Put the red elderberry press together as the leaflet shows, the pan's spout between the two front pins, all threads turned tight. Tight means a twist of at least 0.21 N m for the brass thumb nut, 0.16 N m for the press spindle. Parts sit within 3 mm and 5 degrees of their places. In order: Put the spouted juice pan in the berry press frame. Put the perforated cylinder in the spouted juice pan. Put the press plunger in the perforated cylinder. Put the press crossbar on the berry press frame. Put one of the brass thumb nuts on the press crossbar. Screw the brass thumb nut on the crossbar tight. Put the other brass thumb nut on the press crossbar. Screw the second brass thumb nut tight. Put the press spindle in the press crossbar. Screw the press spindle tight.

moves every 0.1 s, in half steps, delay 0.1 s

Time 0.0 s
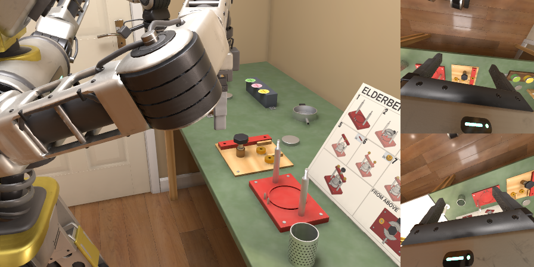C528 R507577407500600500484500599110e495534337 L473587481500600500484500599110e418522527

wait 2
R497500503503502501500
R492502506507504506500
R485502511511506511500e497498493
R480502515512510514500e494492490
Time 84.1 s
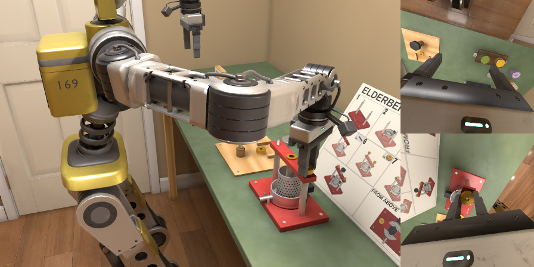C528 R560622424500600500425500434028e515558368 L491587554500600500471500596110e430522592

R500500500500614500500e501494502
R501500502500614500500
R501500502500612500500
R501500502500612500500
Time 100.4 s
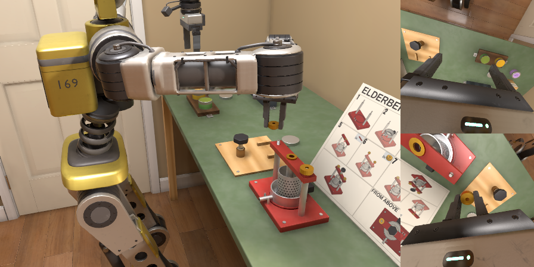C528 R549616471501600500404501529028e535554402 L491587554500600500471500596110e430522592

R504486448500434500500e482494453
R505496455500436500500e484494461
R502506464500448500500
R501512478498462501500
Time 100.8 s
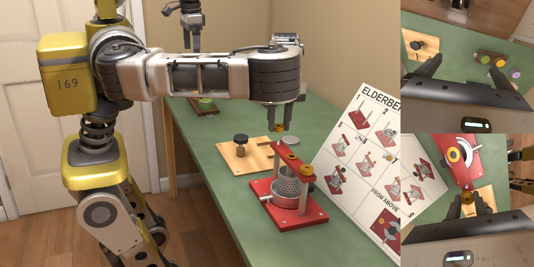C528 R550614461501600500402501482028e531553392 L491587554500600500471500596110e430522592

R502510488498478501500
R502506495500490500500
R501504497500496500500
R500502500
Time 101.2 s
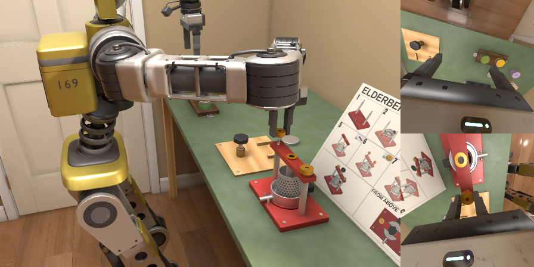C528 R550616458500600500405500468028e530554389 L491587554500600500471500596110e430522592

hold
hold
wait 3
R500502500
R500506500
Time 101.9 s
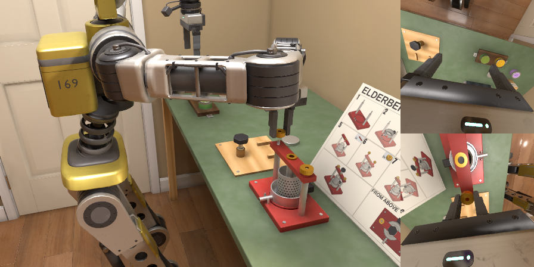C528 R550616458500600499405500468028e530554389 L491587554500600500471500596110e430522592

R500510500503500501500
R500510500
R499510498
R500512500
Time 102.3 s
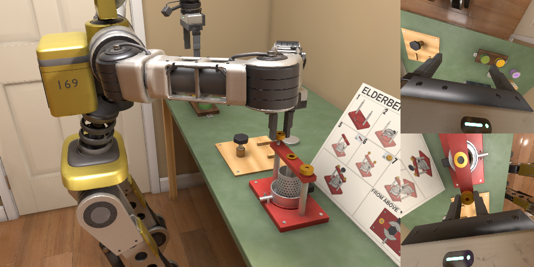C528 R550618458500600501405500468028e530555389 L491587554500600500471500596110e430522592

R500512500
R500510500
R500508500
hold
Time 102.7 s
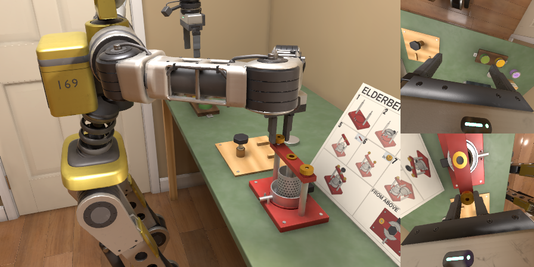C528 R550620458500600501405500468028e530556389 L491587554500600500471500596110e430522592

hold
R500500500500542500500
R500502500500584500500
R500502500500602500500e500498500
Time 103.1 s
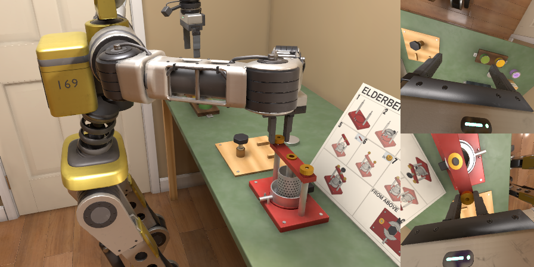C528 R550621458500600501401500487028e530557389 L491587554500600500471500596110e430522592

R500502500500604500500
R501502502500604500500
R501500502500604500500e500498500
R501500502500604500500
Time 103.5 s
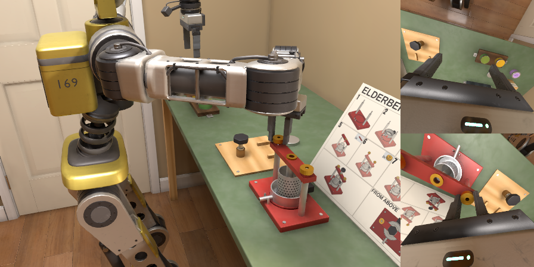C528 R550621458500600500419500559028e530557389 L491587554500600500471500596110e430522592

R501502502501604502500
R501502502501602502500e500496500
R501502502500602500500
R500502500500604500500
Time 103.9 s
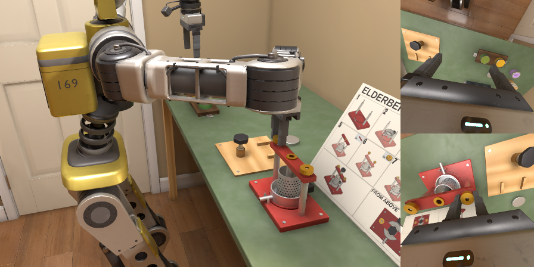C528 R550621458500600500482500598028e530556389 L491587554500600500471500596110e430522592

R500502500500604500500
R500500500500604500500e499496498
R500500500500604500500
R500500500501604502500
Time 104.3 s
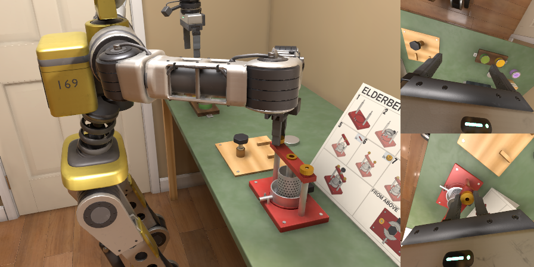C528 R550621459500600500562500578028e530556390 L491587554500600500471500596110e430522592

R500500500501604502500e499498498
R500500500500604500500
R500502500498596501500
R500500500500562500500
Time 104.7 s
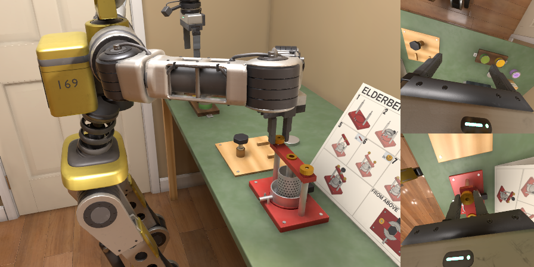C528 R550621459500600500597500523028e530556389 L491587554500600500471500596110e430522592

hold
hold
hold
R499502498500500500510
hold
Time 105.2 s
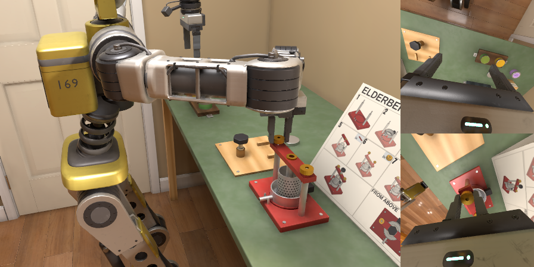C528 R550621459500600501600500505028e530556389 L491587554500600500471500596110e430522592

hold
hold
R501498502500476500500
R501498502500432500500e500496500
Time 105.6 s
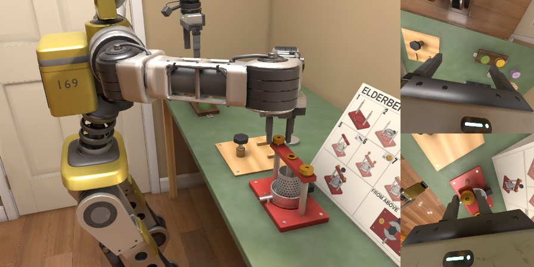C528 R550621458500600500600500505038e530556389 L491587554500600500471500596110e430522592

R500500500500400500500
R500500500500390500500
R500500500500388500500e500498500
R500500500500388500500
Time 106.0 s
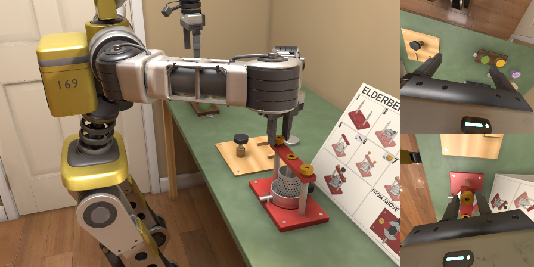C528 R550621459500600501578500563038e530556389 L491587554500600500471500596110e430522592

R500500500500388500500
R500502500500386500500e500500500
R502500499500388500500
R500498500500388500500
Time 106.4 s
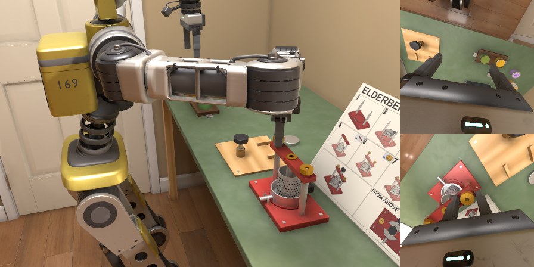C528 R550621458500600500507500600038e530556389 L491587554500600500471500596110e430522592

R498500501500388500500e501498502
R500500500502388499500
R500500500502388499500
R500502500499388498500
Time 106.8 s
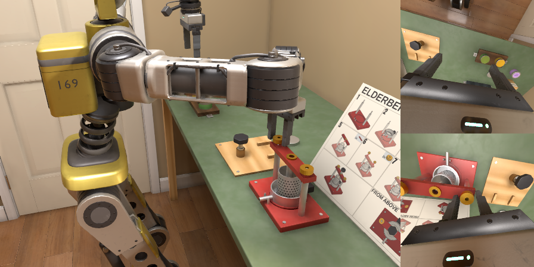C528 R550621459500600501432499573038e530556389 L491587554500600500471500596110e430522592

R500500500499388498500e501498502
R500500500500388500500
R500500500500388500500
R502500499500388500500e500498500
